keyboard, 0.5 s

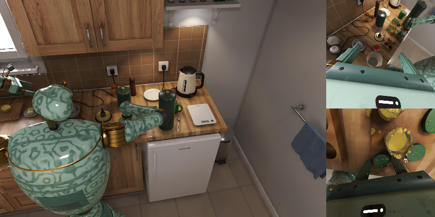R -210 1192 1104, -1 100 1, 82 0 57, 58. L -709 809 1045, 63 62 47, 62 -5 -78, 110. Base. Camera 1215, 2 67 74, 100 -2 0

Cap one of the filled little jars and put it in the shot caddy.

R> s1 x24
